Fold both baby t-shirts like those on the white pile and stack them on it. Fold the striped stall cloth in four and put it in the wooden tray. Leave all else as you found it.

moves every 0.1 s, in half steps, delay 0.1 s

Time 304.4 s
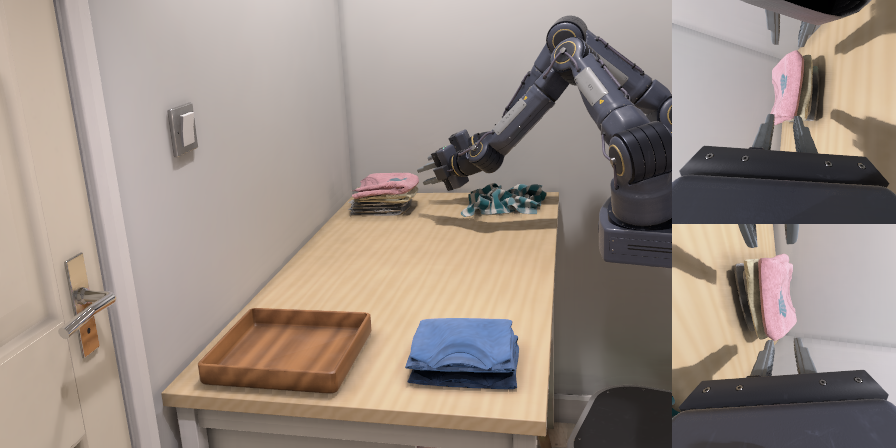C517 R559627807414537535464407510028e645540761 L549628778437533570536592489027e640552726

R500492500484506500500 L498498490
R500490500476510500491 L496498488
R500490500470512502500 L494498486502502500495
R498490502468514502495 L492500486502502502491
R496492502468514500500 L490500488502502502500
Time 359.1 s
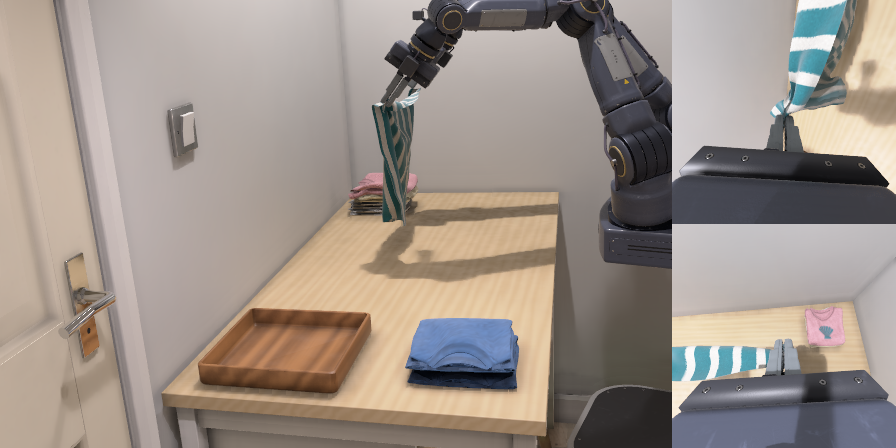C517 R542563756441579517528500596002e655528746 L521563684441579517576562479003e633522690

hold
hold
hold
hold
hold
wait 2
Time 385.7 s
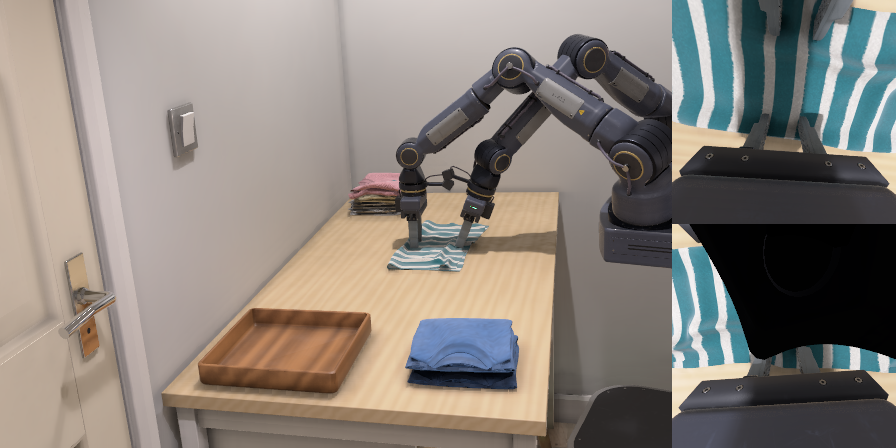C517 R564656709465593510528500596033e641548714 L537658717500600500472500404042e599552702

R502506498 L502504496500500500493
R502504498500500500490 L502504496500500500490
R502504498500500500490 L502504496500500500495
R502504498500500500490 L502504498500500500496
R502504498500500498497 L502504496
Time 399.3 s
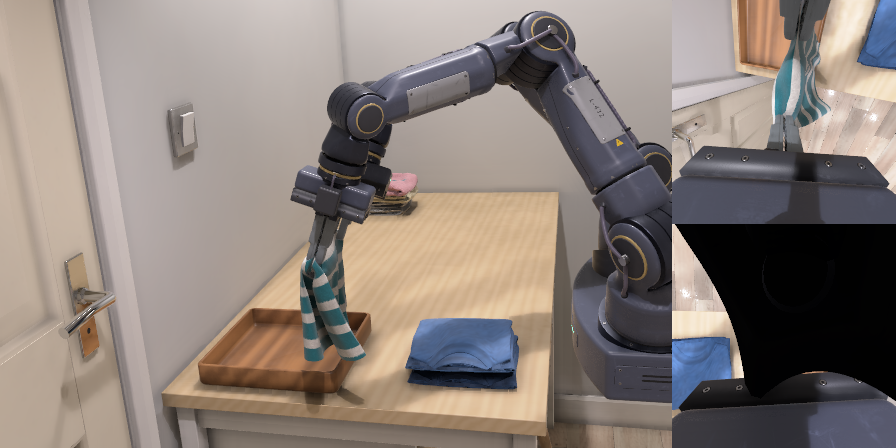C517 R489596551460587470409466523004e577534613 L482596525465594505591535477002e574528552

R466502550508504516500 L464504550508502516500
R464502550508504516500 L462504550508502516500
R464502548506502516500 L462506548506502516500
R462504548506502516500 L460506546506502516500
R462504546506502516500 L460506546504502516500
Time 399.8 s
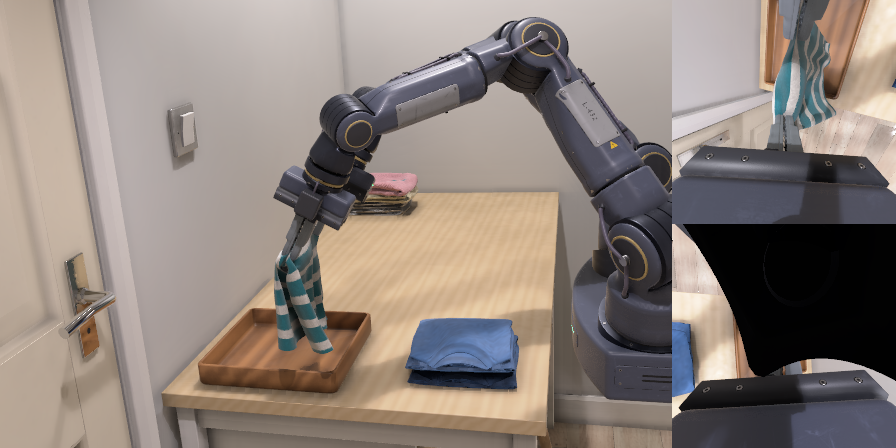C517 R479597565447582477416451522003e577534616 L471598539453587513584549478002e572530554

R464506544504502516500 L460508544504500516500
R462508546504502516500 L458508544504500516500
R460508542504502514500 L460508542504502516500
R458510540504500514500 L460508542504502516500
R458512542504500516500 L458508542504500516500
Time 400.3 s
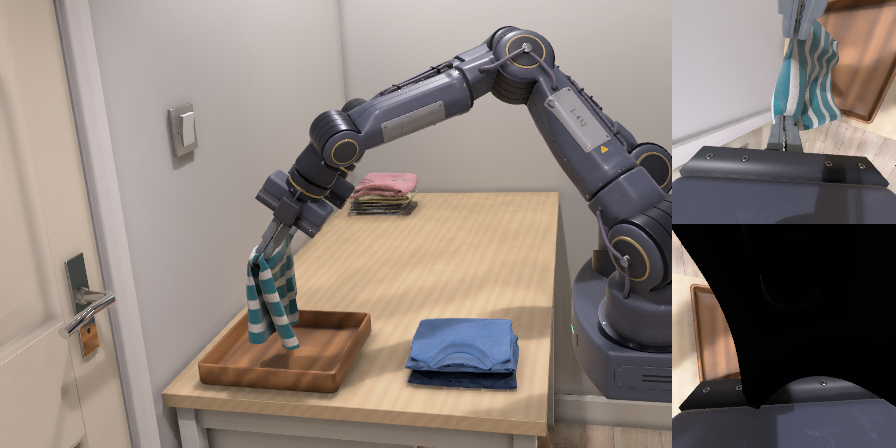C517 R468600577436574481424439521003e575536619 L459601551441579517576561479002e569534558

R460512542504502514500 L458508540504500514500
R458512540504500514500 L456510540504500514500
R456512538504500514500 L454510538504500516500
R462512532502500512500 L462510532504500514500
R468510526502500512500 L470508526502500510500
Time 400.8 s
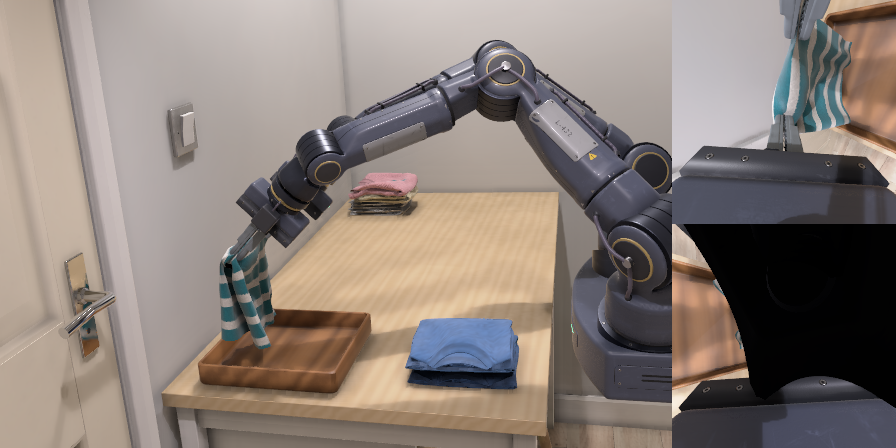C517 R456604588427566484432429519003e571542622 L447604562431570519567571481002e563541561

R478506518 L478504518502500508500
R488502510500500504500 L488502510
R496500506500500504500 L496498504
hold
hold
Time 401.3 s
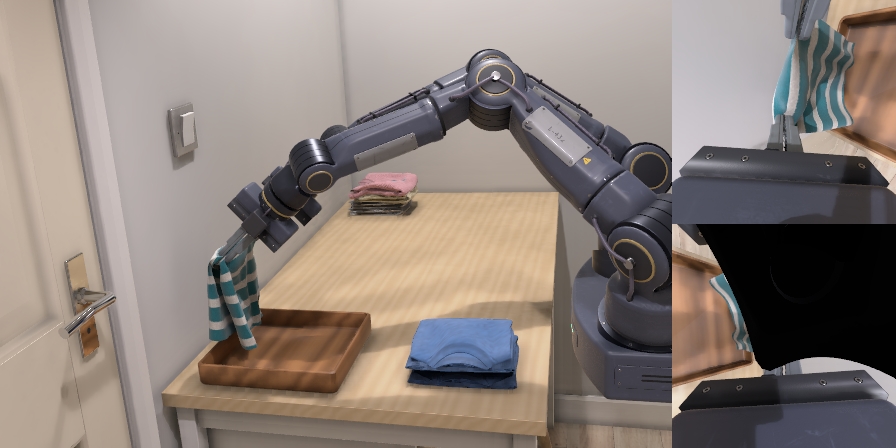C517 R451605592423562484436425518003e568546624 L442606566428567520564574482002e560545562

hold
hold
hold
R502498498 L502498498
R502498496 L502498496
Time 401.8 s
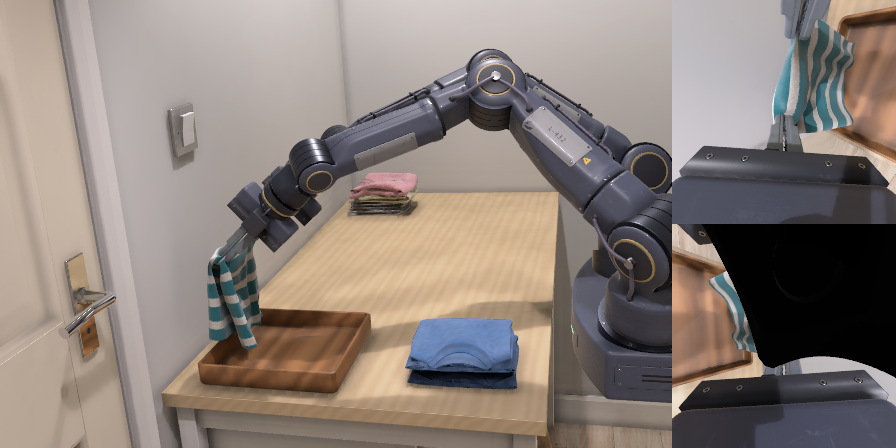C517 R451605592423562484436425518003e568546623 L442606566428567520564574482002e560545562

hold
hold
hold
hold
hold
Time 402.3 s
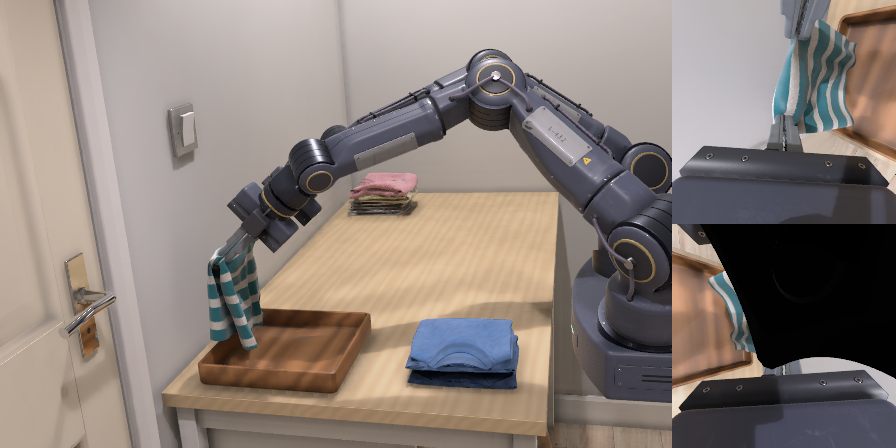C517 R451605591423562484436425518003e568546623 L442606565428567520564574482002e560545562

hold
hold
hold
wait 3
R500504502 L498504502500500502500
R496510504 L496510504500500504500
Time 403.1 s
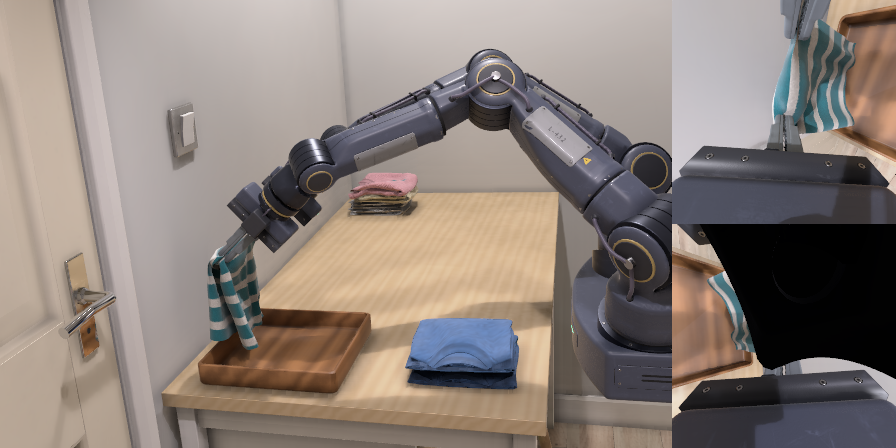C517 R451605591423562484436425518003e568546623 L442606565428567520564574482002e560545562

R492520506500500502500 L492520506500500504500
R492528506500500504500 L492528506502500504500
R498536504502500506500 L498536502502502506500
R508540500 L506540500502500506500
R520534494502500504500 L520534496502500504500
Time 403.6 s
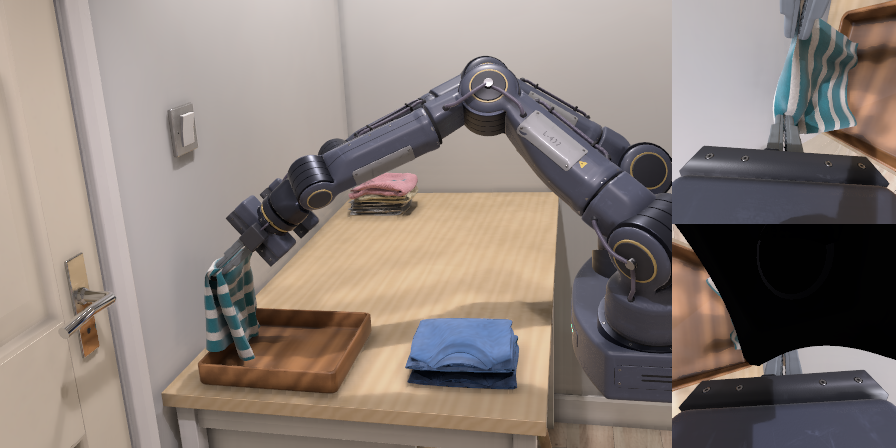C517 R449612593422560484438424518003e566549623 L440613567426564521561577482002e557546561

R532530492 L532528492
R542516486 L542516486500500502500
R550508486 L550510486
R552506486 L552508486
R548508488 L550508488
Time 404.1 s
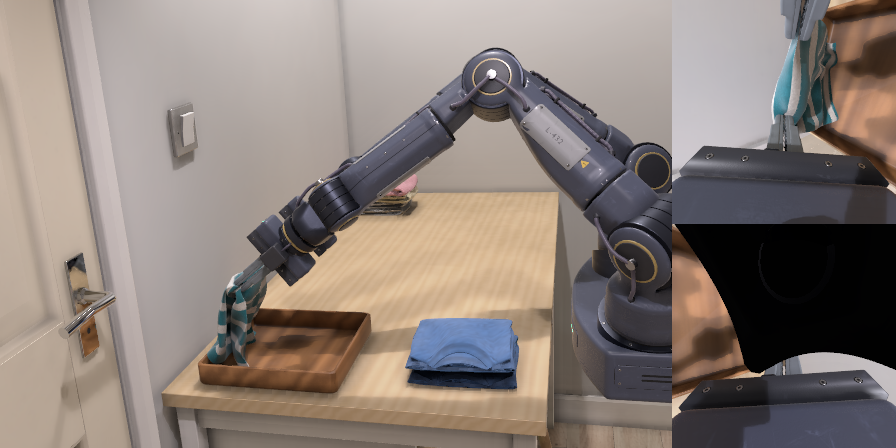C517 R458619590421559485439422517003e569542614 L449619564424562521560579483002e559540555

R542510490 L544510488498500498500
R538510490500502498500 L536510490
R526508492 L524508492500500498500
R516504496500500498500 L516504496
L508502498
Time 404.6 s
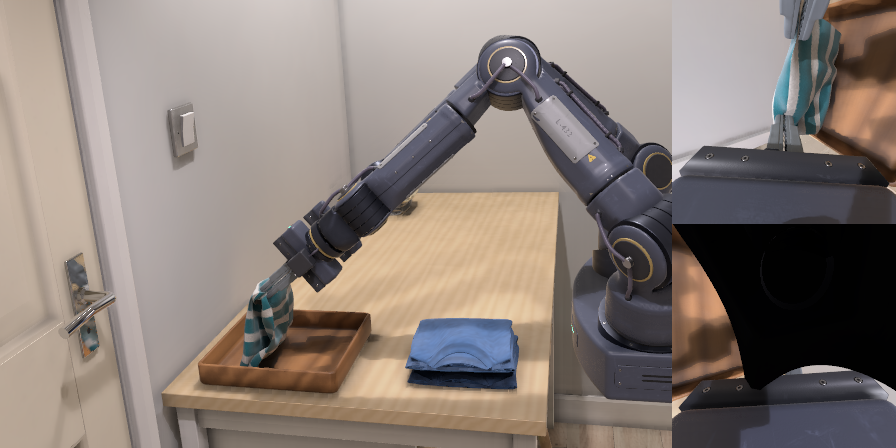C517 R468621587421559485439423518003e575537604 L459622561425563521561578483002e565537557

R504500500
L502498500
hold
hold
hold
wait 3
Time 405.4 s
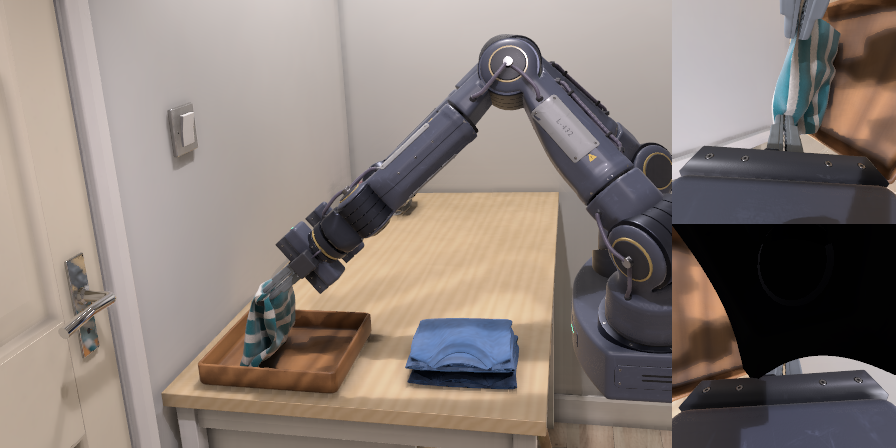C517 R469622587421560485438423518003e575536604 L460622561426563521561577483002e565537558

R504500500 L504502500
R508504498 L508506498500500498500
R512512496498500498500 L512512498
R516518496498500496500 L516518496498500496500
R520526496498500494500 L520524496498500492500
R524530494498498492500 L524528492498500492500
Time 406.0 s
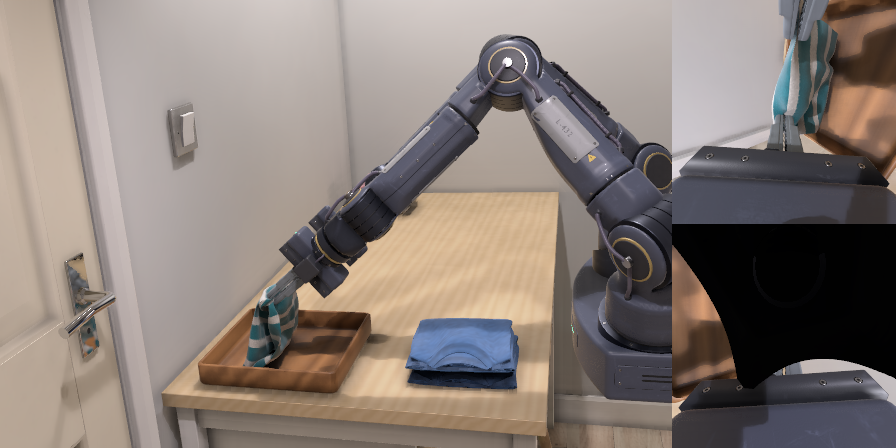C517 R471625586422561485437425519003e575537603 L462625561427565521562576482002e565537558

R524530492496498490500 L524530492498500490500
R526530494496500490500 L526532494496500488500
R526530492496500488500 L526532492496500488500e492502492
R528530490496500486500 L528532492496500488500e490502492
R526528496496500486500 L528530494496500486500e488498484
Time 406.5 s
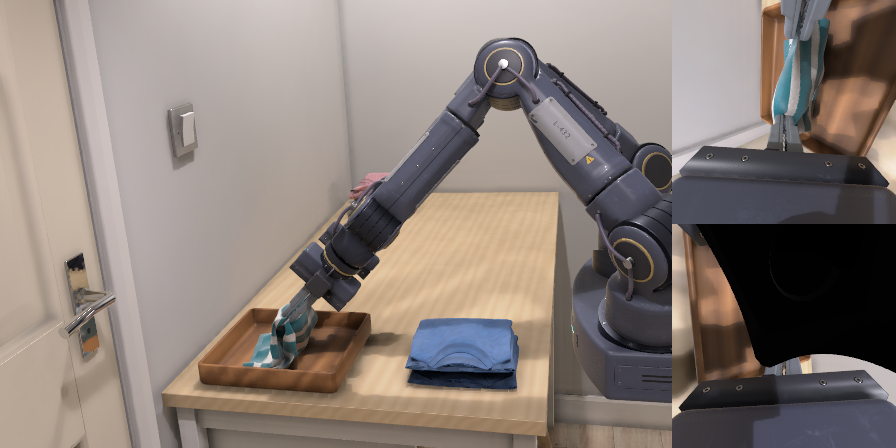C517 R477634584429568482430432520003e573538606 L468634558434572519570569480002e563537556

R528530492496500484500 L528530492496500484500e488500488
R526532492496500482500 L526532492496500482500
R524530494494500482500 L526532494494500480500
R522528496494500482500 L524530494494500480500
R522526494494500480500 L522526494494500480500
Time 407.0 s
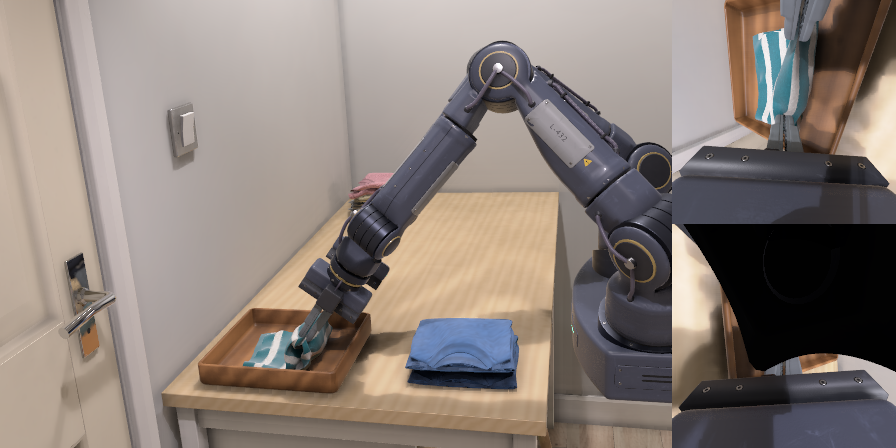C517 R483642583440577479421444523003e570541615 L475643557446583516579556477002e561538556

R520522494494500482500 L520522494494500482500
R516518496496498484500 L516518494496500484500
R512512496498498488500 L512512496498500490500
R506506498498500492500 L508508498498500494500
hold
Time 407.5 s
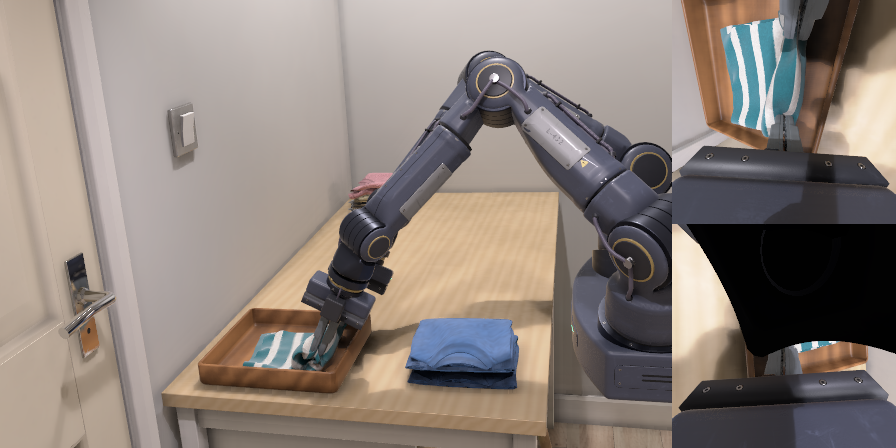C517 R487648582452584476413458525003e567547625 L479649555459590512587543475002e561544563

hold
R502498498
hold
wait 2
R500494502500500504500 L498494500500500502500
R496486502502500506500 L494486500502500504500
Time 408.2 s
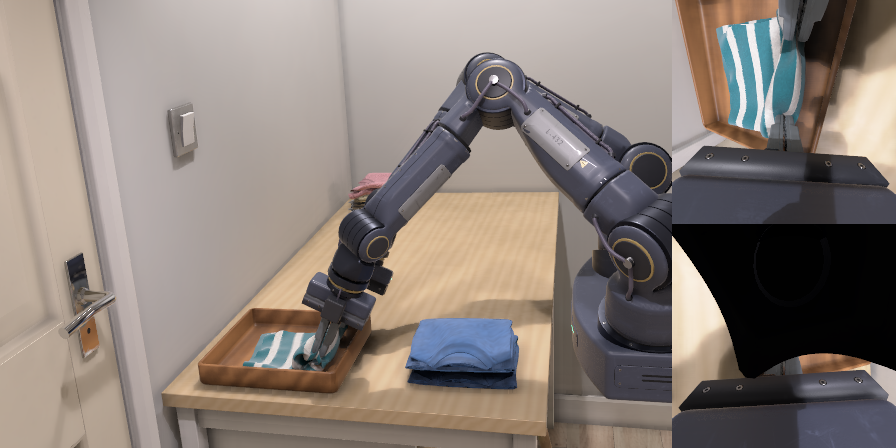C517 R488648581453585475412459525003e567547625 L479649556460591511587542475002e561545564

R490474504504500510500 L488474502502500510500
R482466504504500514500 L484464504504498514500
R478458506504500518500 L478456508506498518500
R474452510506500520500 L474452508506500520500
R472450508506500520500 L472452508504500518500
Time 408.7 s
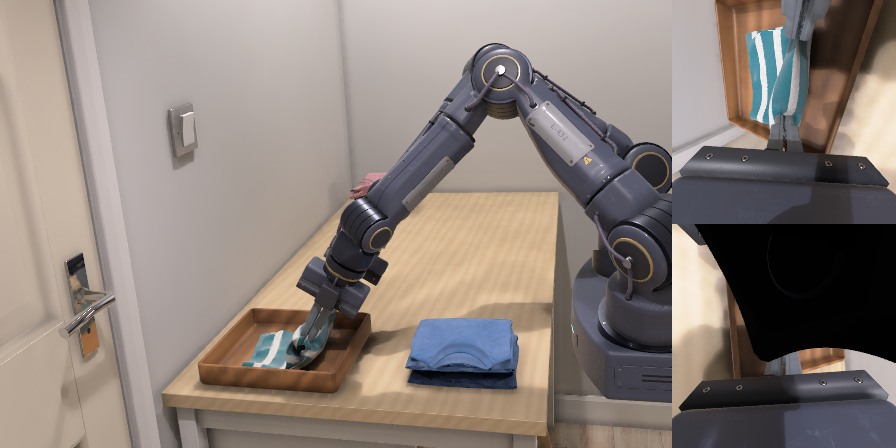C517 R483640583443579478418448524003e570543622 L474640557449585514582553477002e563541560

R472450508506502518500 L470452508504500516500
R472450510504502516500 L470450508504500516500
R470450510504500516500 L470448508504500516500
R470452510504500514500 L470448510504500514500
R470450508504500514500 L470450510504500514500
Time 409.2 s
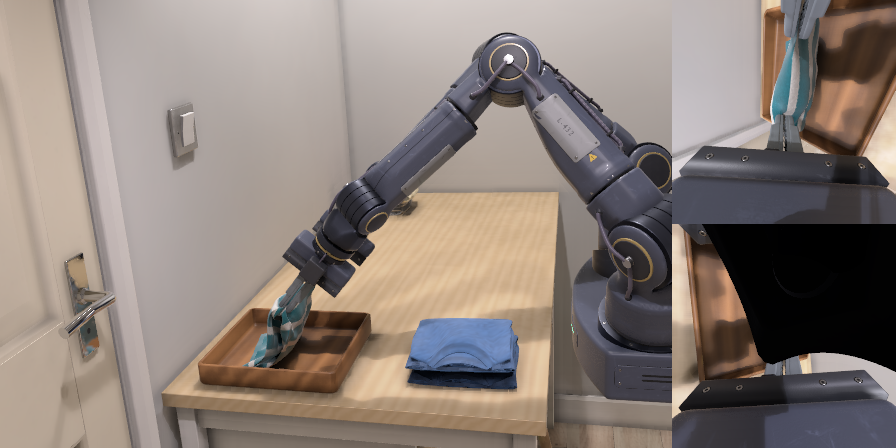C517 R475627586431570482428434521003e574538616 L466627559437576518573565479002e565535556

R470450510504500512500 L470450510504500512500
R470452510504500510500 L468452510504500512500
R466456512502500510500 L466454512502500510500
R466462510502500510500 L466460510502500508500
R464466512502500508500 L464466512502500506500
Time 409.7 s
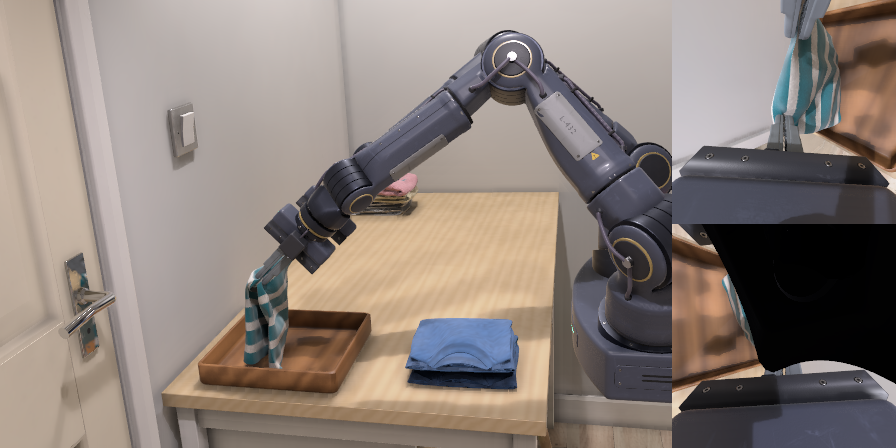C517 R465614588424563483435427519003e574537618 L456615562430569520566573481002e566535555

R462472512 L462472512502500506500
R458476514500500504500 L458474512
R456476514500500504500 L456478512502500504500
R454478512502500504500 L454478514502500504500
R452480514 L452480514500500504500
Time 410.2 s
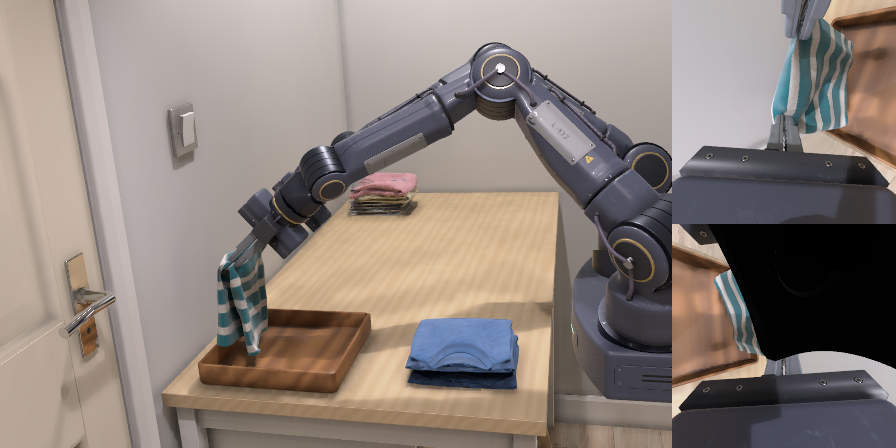C517 R453607592422560484438424518003e570543623 L444608566427565521563576482002e561540559

R456486514500500502500 L456486514
R464490512 L462490512
R476494508 L474492508502500502500
R486496504 L486494504
R494496502 L496496502
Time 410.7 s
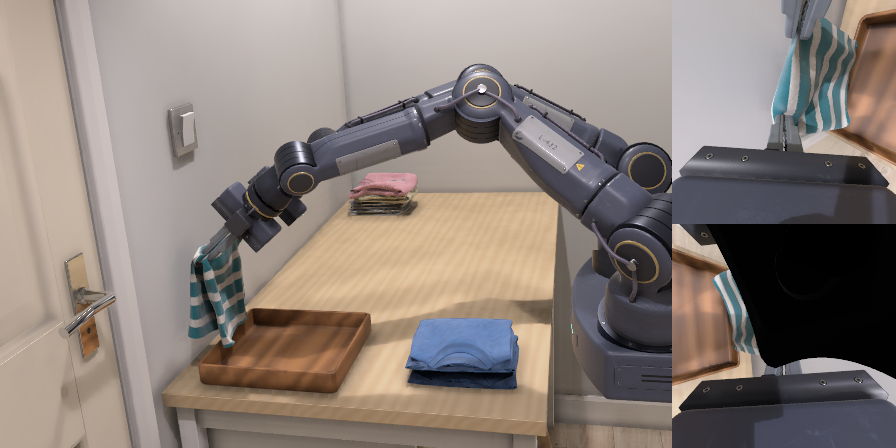C517 R443605595421560484438423518003e564553625 L434605569426564521562576483002e554549560

R500498502
hold
hold
hold
hold
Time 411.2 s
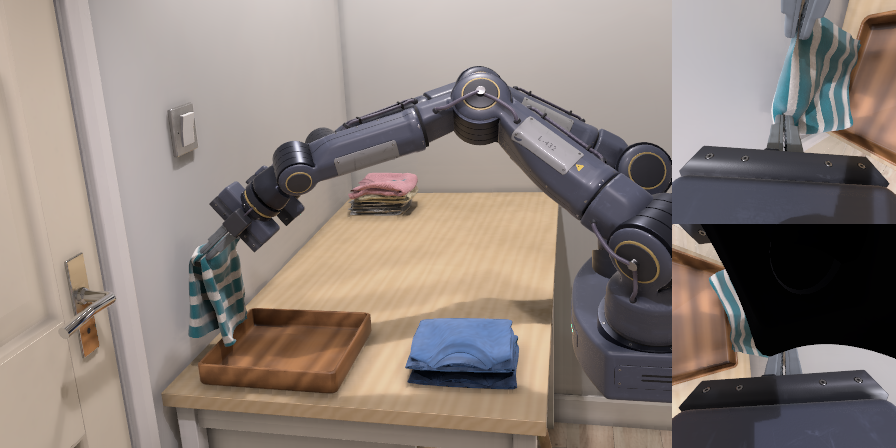C517 R442605595421560484438423518003e563554625 L433605569426564521562577483002e554550560

hold
hold
hold
hold
hold
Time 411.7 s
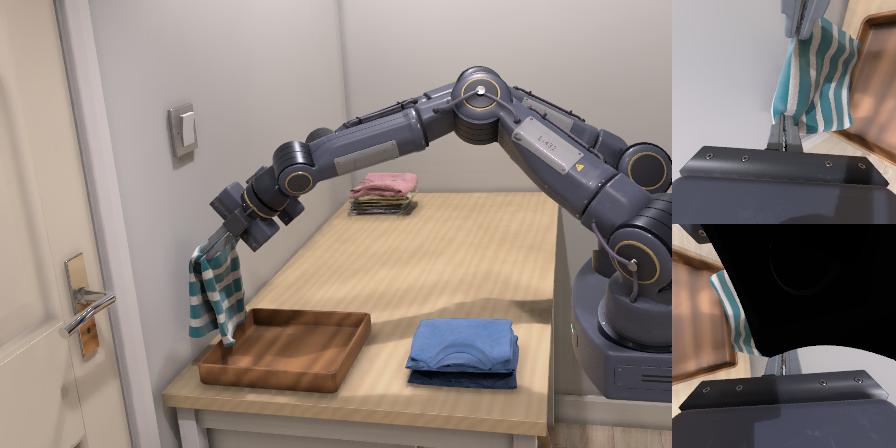C517 R442605595421560484438423518003e563554625 L433605569426564521562577483002e554550560

hold
R502504498 L502504500
R502510498 L502510500
R504522498 L502522498
R506530500 L504530498500500502500
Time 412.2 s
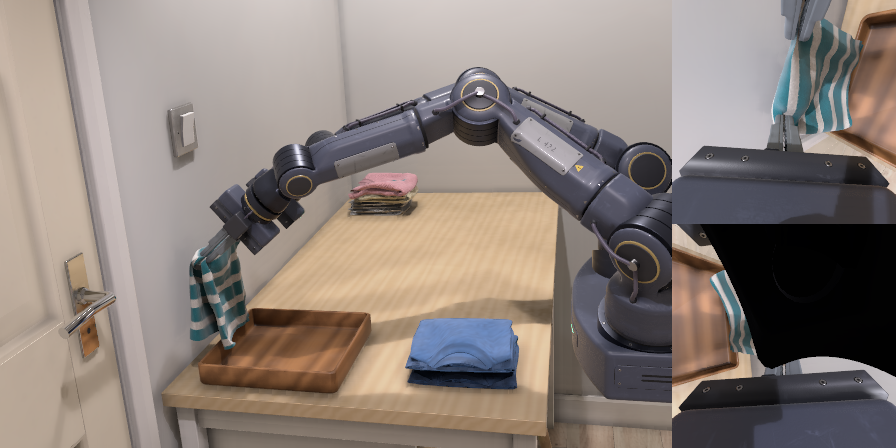C517 R442607595421560484438423518003e563554625 L433607569426564521562577483002e553550560

R508538498502502502500 L508538498
R512542496 L512542496500500504500
R522536492502500502500 L522536492
R532528490 L532526490
R542514488500500502500 L542514488
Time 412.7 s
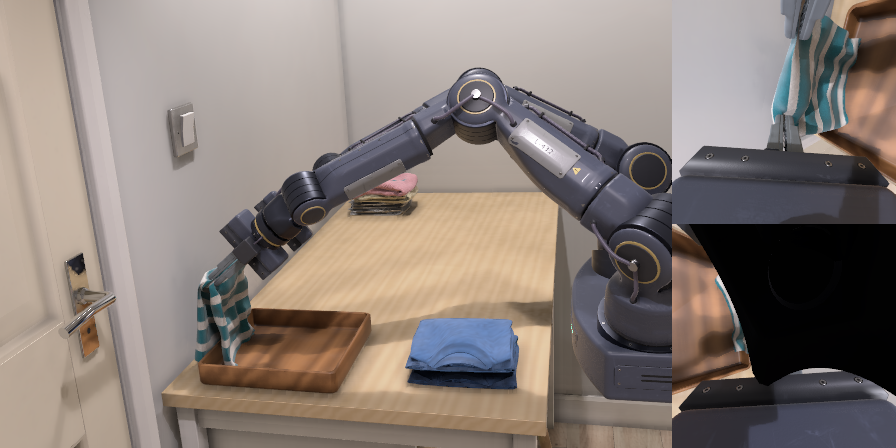C517 R446617594420559486439422517003e563554622 L437618568425563521560578483002e553549559

R550508486 L550510486
R552508486 L552508486
R550512486500500498500 L550512486500500498500
R548514486498500494500 L548516486498500496500
R546516488498500492500 L546520488498500494500
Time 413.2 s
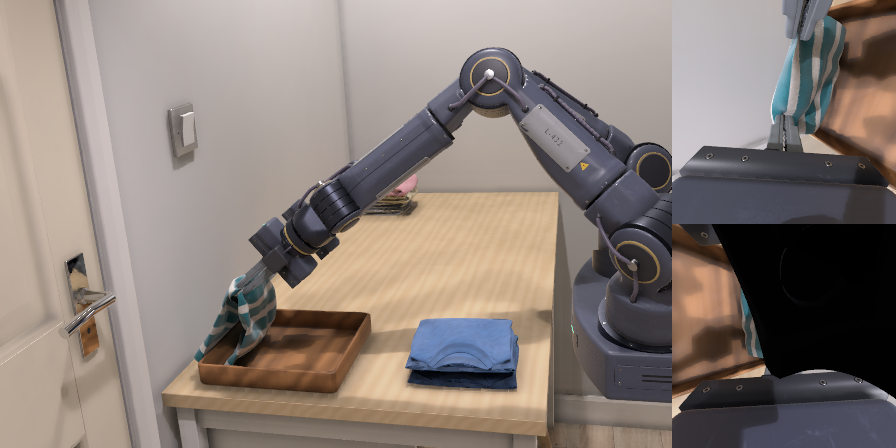C517 R458621590421559485439423518003e569543613 L449621564426563521561577483002e557539551

R542524490498500492500 L544524490498500494500
R540528488498500492500 L542528488498500492500
R534528490498500494500 L536530490498500492500
R530526490498500494500 L528528492498500494500
R520522496500500494500 L518520494498500496500
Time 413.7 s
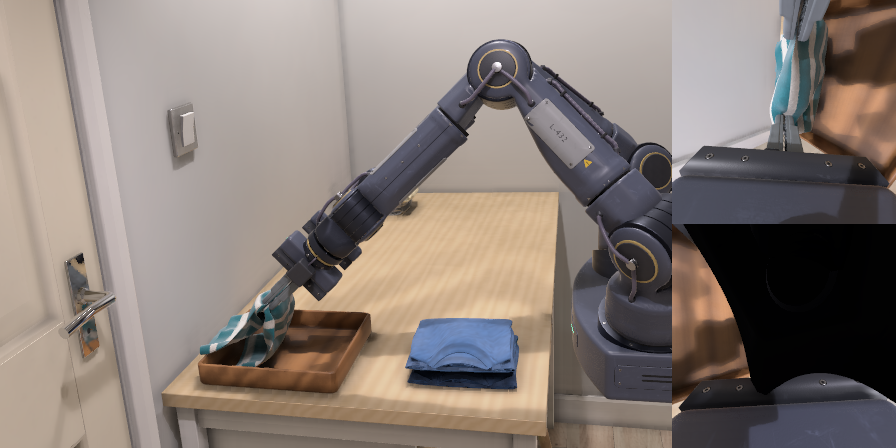C517 R468628587425564484434427519003e572539609 L460628562430568520566573481002e560536551

R512514498500500496500 L514514496500500496500
L508506498500500498500
R504500498
hold
hold
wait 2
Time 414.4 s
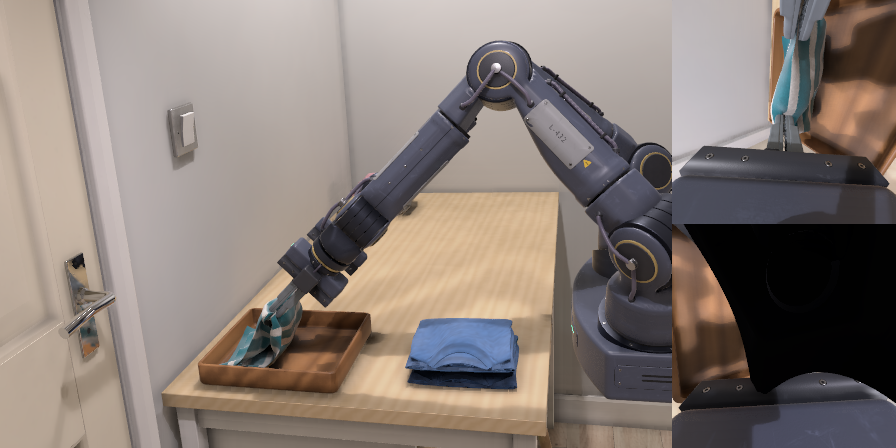C517 R470631587426566484432429519003e571540608 L462631561431570519567571481002e560536551

R504500500 L504500498
R508504498 L508504498
R514510496498500498500 L514510498500500498500
R518514496498500496500 L518514496498500496500
R522518496498500496500 L522520496498500494500
R524522494498500494500 L526524496498500494500
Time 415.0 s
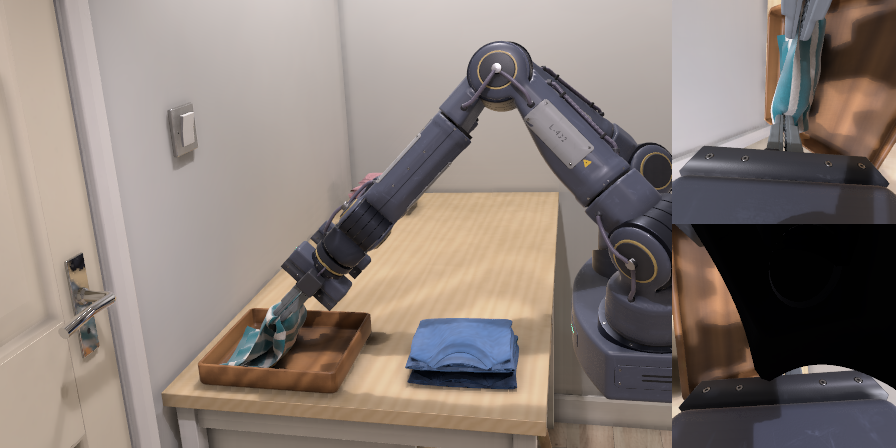C517 R473633586427567483431430520003e572540607 L464633560432571519568570481002e560537552

R526524494498500492500 L528524492498500492500
R526524494498498490500 L526524494498500492500
R528526492496498490500 L526526492498500490500
R526526494496500490500 L526526492496500490500e490502488
R526524492496500488500 L526526490496500488500e490502488
